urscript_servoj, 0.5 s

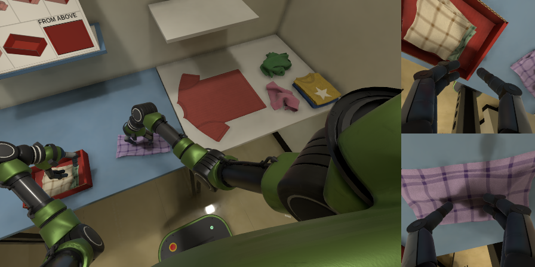R joints -23 25 68 32 -69 125, 597 55 29, -1 -1 -100, -29 -96 1, 55, tips 0 -37 145, 12 35 146, -12 35 146. L joints 23 17 96 42 -107 105, 547 343 116, -1 0 -100, 40 -92 0, 31, tips 0 25 146, 12 -23 146, -12 -23 146. Torso joints 653. Base. Camera 96 -26 842, 46 -21 -86, -41 -91 0
servoj([-0.4003, 0.4389, 1.1916, 0.5514, -1.1996, 2.1803]) # right
rq_move(144) # right
set_thumb([0.000, -0.037, 0.145]) # right
set_index([0.012, 0.035, 0.146]) # right
set_middle([-0.012, 0.035, 0.146]) # right
servoj([0.4022, 0.2923, 1.6676, 0.7320, -1.8667, 1.8327]) # left
rq_move(193) # left
set_thumb([0.000, 0.025, 0.146]) # left
set_index([0.012, -0.023, 0.146]) # left
set_middle([-0.012, -0.023, 0.146]) # left
set_torso([0.653])
set_base([0.000, 0.000, 0.0000])

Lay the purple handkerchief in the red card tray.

servoj([-0.3982, 0.4400, 1.1623, 0.5713, -1.1818, 2.1436]) # right
rq_move(143) # right
rq_move(192) # left
